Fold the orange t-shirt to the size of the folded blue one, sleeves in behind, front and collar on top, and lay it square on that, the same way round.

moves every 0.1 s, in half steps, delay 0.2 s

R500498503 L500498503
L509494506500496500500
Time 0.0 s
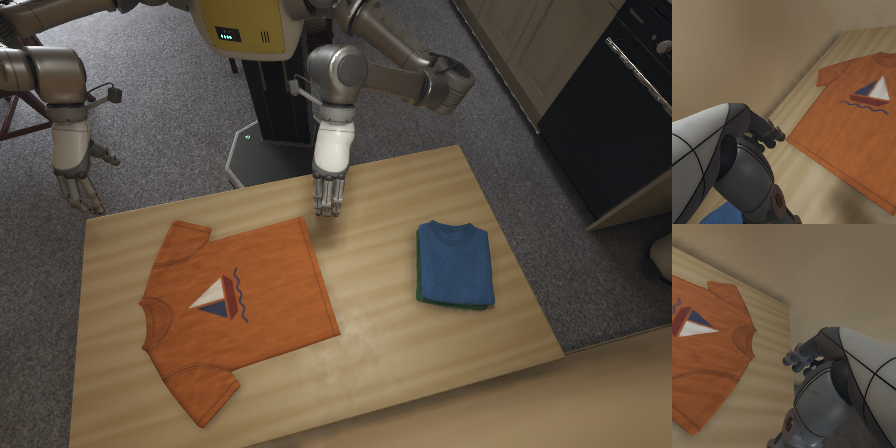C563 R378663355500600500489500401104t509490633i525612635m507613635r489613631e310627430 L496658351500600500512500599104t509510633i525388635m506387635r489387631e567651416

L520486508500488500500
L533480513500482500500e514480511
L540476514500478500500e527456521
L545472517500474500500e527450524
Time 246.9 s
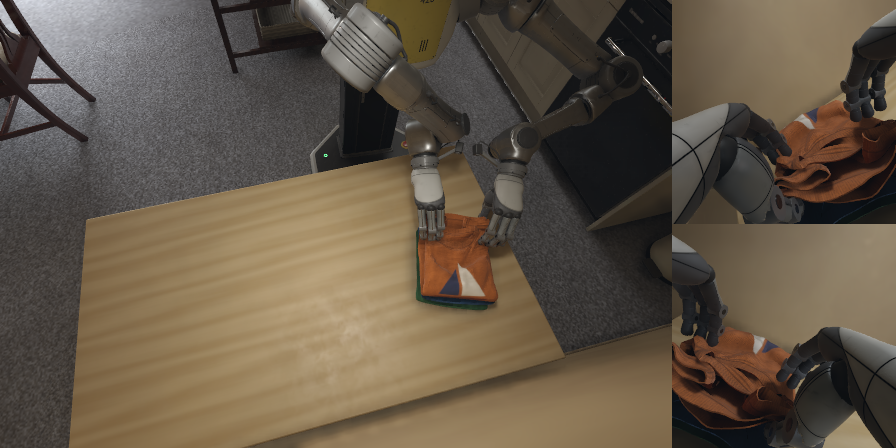C563 R562700346514589456489458410047t513519634i525583635m507583635r489583632e511596377 L592700343477589460508542590048t513481634i525417635m507417635r489417631e680664435

R499496504507498499500 L499494504507502499500
hold
hold
hold
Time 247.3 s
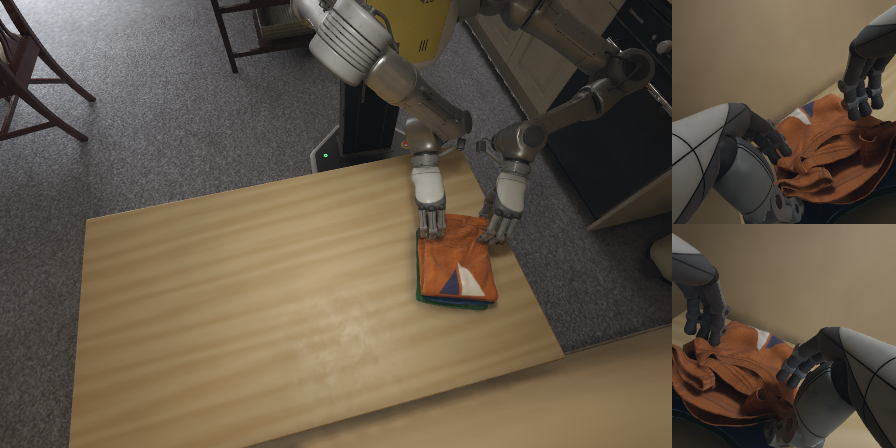C563 R563699348515592465491466406047t513519634i525583635m507583635r489583632e506594377 L592699345478592469511534593048t513481634i525417635m507417635r489417631e681658433

hold
R497498503
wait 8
R499498504 L499498504
R499498507 L500498508
R499498513501500501500 L499498513501500499500
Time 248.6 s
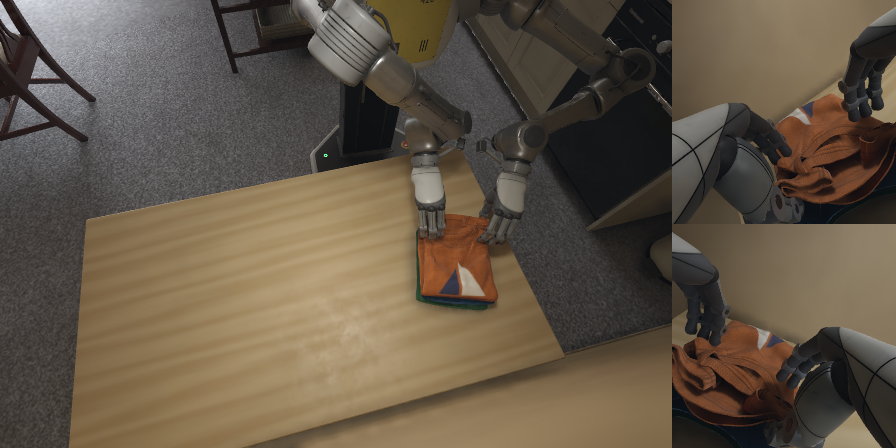C563 R563699348516592465491466406047t513519634i525583635m507583635r489583632e506594377 L592699345478593469511534594048t513481634i525417635m507417635r489417631e681658433

R500498517503500500500 L499498516503500500500
R500498517504500499500 L500498517504500499500
R500500517506500500500 L502498518504502499500
R500500517 L499498518504502499500e507482501
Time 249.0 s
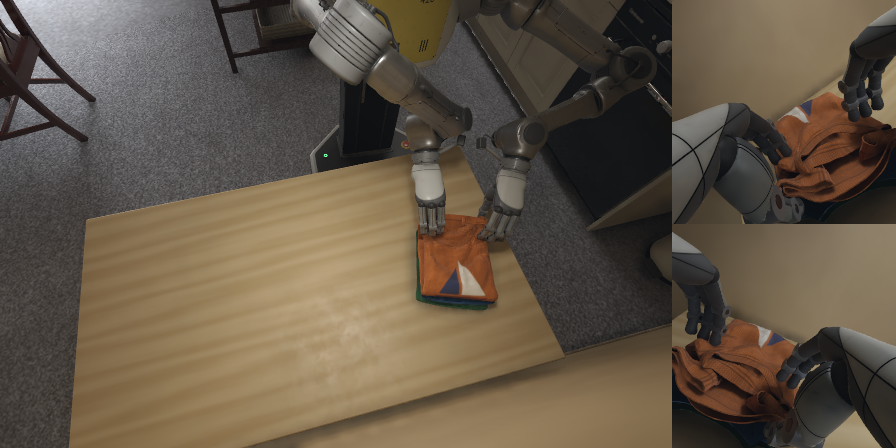C563 R563699351515593467491468406047t513519634i525583635m507583635r489583632e507593378 L593699347478593471511532594048t513481634i525417635m507417635r489417631e681657434

R500498517504498499500 L500500517506500500500e506482500
R500498514506498500500 L500498514506500500500e503488500
R499498510 L499496510504502499500e500496500
R499498507503500500500 L497498506e497500497
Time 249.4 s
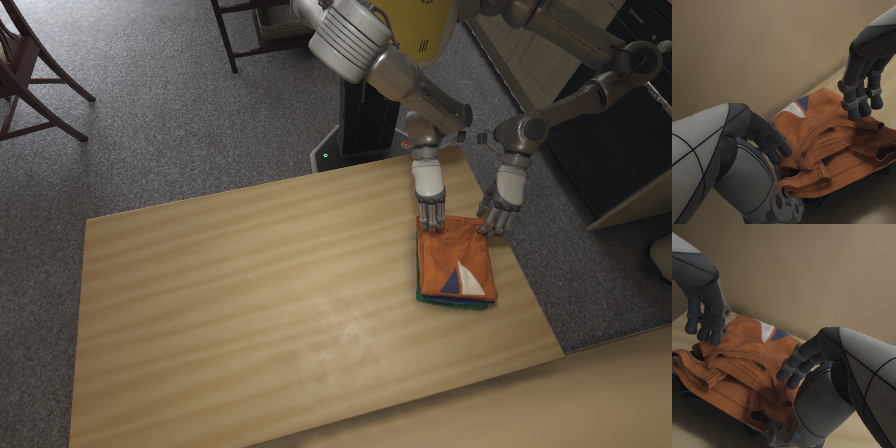C563 R563699354516594470491471405047t513519634i525583635m507583635r489583632e506593378 L593699351478594474511529595048t513481634i525417635m507417635r489417631e683654435

Le501496499
hold
L499498501
hold
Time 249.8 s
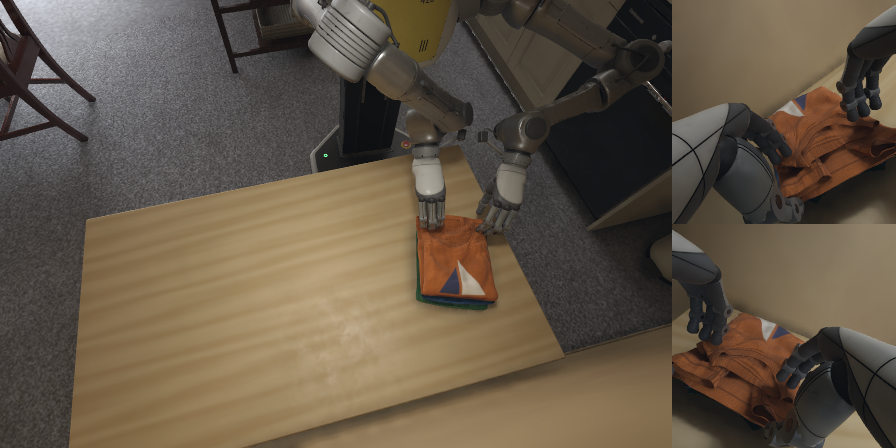C563 R563699355515595472491473404047t513519634i525583635m507583635r489583632e506592378 L593699352478595476512527595048t513481634i525417635m507417635r489417631e683653435

R499496499504500499500 L499496499504500499500
R497490492513498499500 L496488493514502497500
R494484486521496498500 L491484486521504496500
R491482480527494498500 L491482480525504494500
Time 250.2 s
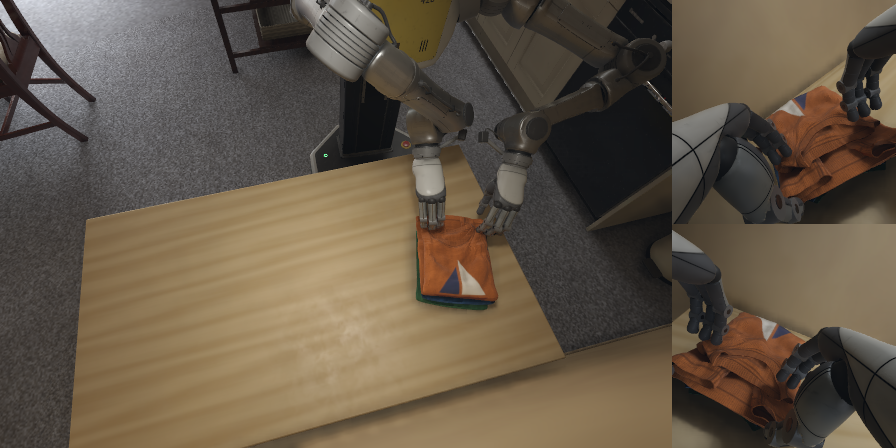C563 R563699355516595475492476403047t513519634i525583635m507583635r489583632e505592378 L593699352479595479513524596048t513481634i525417635m507417635r489417631e683652434

R491484477530494498500 L491484477530506493500
R493488476533494498500 L490486476531506494500
R493496476530494498500 L491492477528504494500
R494504480524496498500 L494502483524504496500
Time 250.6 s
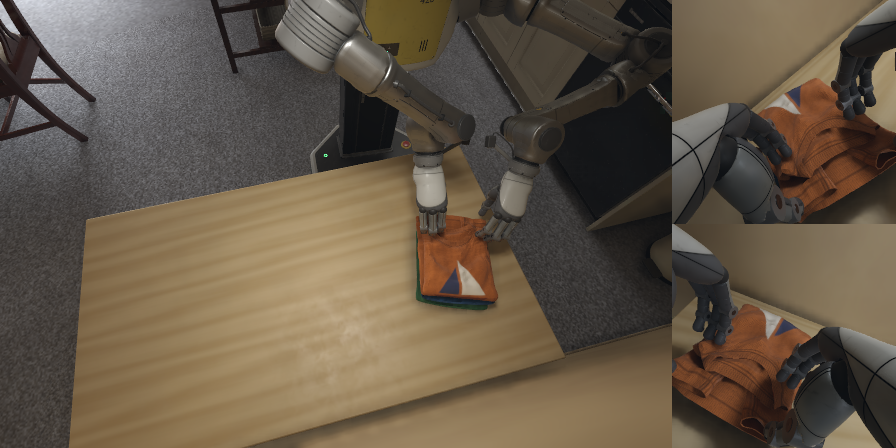C563 R562696351517598495495496400047t513519634i525583635m507583635r489583632e494588378 L592696348482598499517504598048t513481634i525417635m507417635r489417631e679640426

R496510487517498497500 L494510489517504497500
R497514494510498499500 L497514494508502497500
R499514499504498499500 L497514500504500499500
R499514501 L500514503
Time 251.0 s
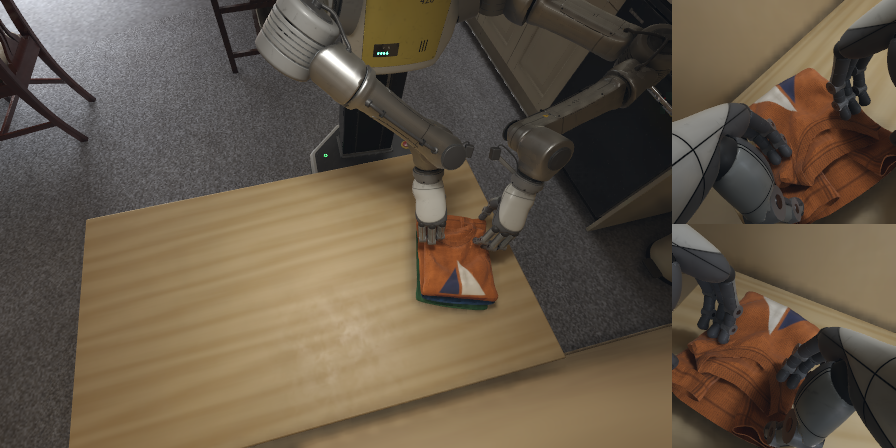C563 R562698348518598512498513401047t513519634i525583635m507583635r489583632e486590377 L591698344485598516520487597048t513481634i525417635m507417635r489417631e673633418

R497510503 L500510503
R499506504 L500504503
R501502507 L501502507
R503500511 L501500513
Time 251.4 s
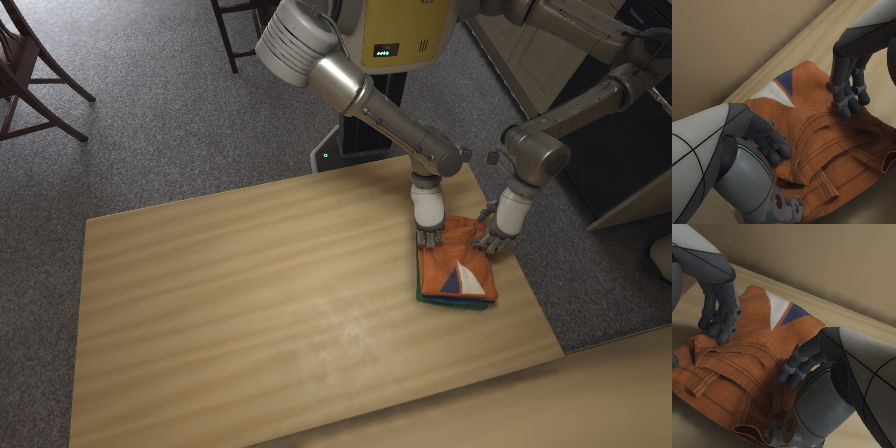C563 R561701348518597513499514401047t513519634i525583635m507583635r489583632e486593376 L591701344485597517520486597048t513481634i525417635m507417635r489417631e672634417

R504498516 L503498514
R504498518e513496501 L504498516
R503500517 L503500517
R503500514 L503500517
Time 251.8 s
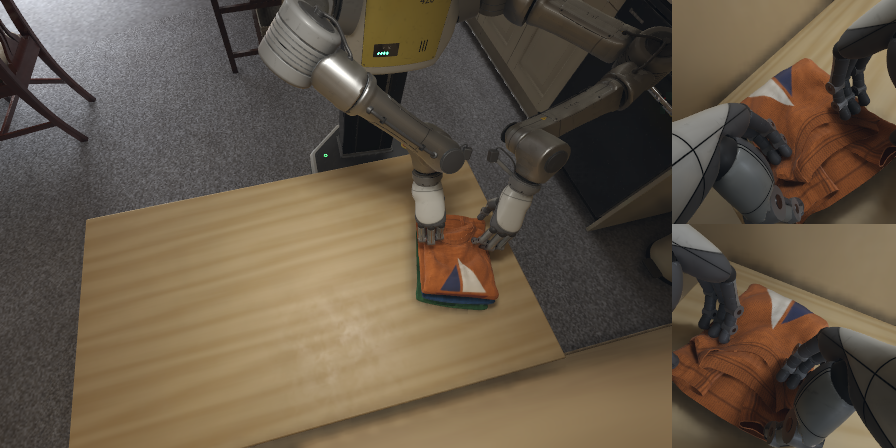C563 R562701350518598513499514401047t513519634i525583635m507583635r489583632e487593376 L592701347485597517520486597048t513481634i525417635m507417635r489417631e674635418

R500500511 L503500511m500501500
R500500508 L500500508e500496500
R500498506 Le499494499
L499498504
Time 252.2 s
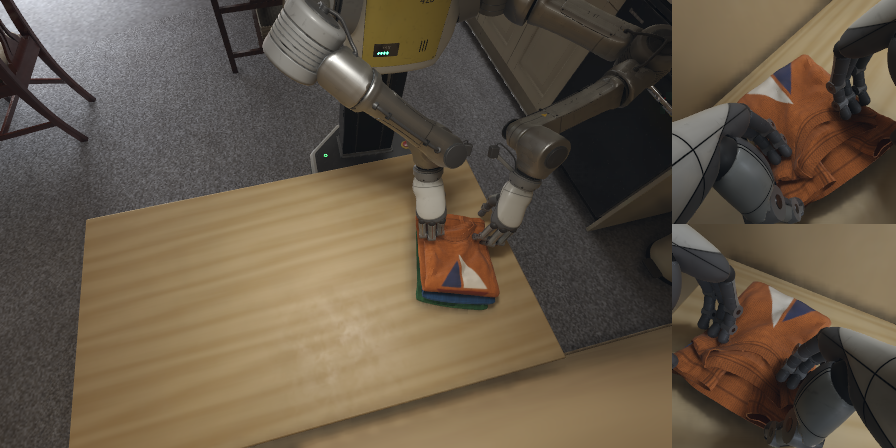C563 R563701352518598513499513401047t513519634i525583635m507583635r489583632e489592376 L593701349485597517520486597048t513481634i525417635m507417635r489417631e675635420

hold
hold
Lm499501499
hold
L499498501
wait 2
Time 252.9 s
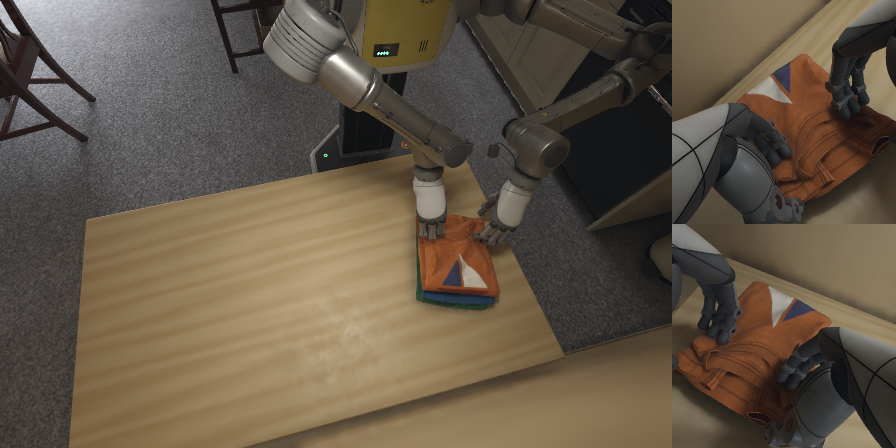C563 R563701353518598513499514401047t513519634i525583635m507583635r489583632e489592376 L593701350485597517520486597048t513481634i525417635m506418635r489417631e675634421

Lm501499500
Lm501499500
Lm500499500
Lm500500501
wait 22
R500488503 L499486501
R499474504 L499474501
R496464501 L499466501
R493460501501500499500 L503460500
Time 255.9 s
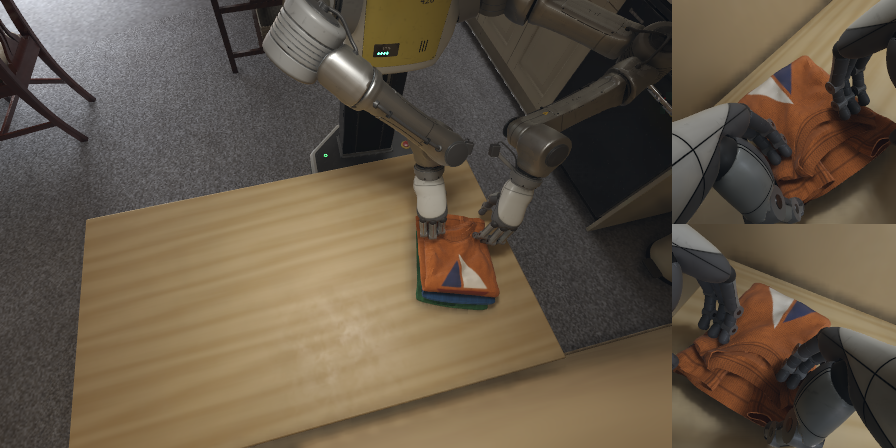C563 R564700353518598513499514401047t513519634i525583635m507583635r489583632e489591377 L593699350485597517520486597048t513481634i525417635m507417636r489417631e675633421

R487458501504500496500 L511456500504500501500
R479456502507500496500 L517454497508500503500
R470452502508500494500 L523450497510500504500
R466448503510500493500 L530446496511500506500
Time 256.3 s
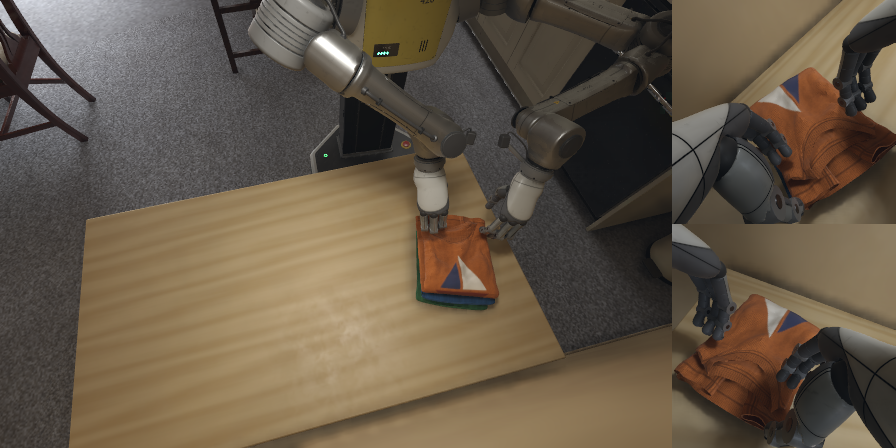C563 R562691353520597515499516401047t513519634i525583635m507583635r489583632e484587379 L595691349484597519520484597048t513481634i525417635m507417636r489417631e676628422

R462448504511500491500 L534446494513500504500
R459448502513500490500e425496519 L537446494514500506500
R456450502514500489500e425500522 L538448493514500506500
R458450503513500490500 L538448493514500506500
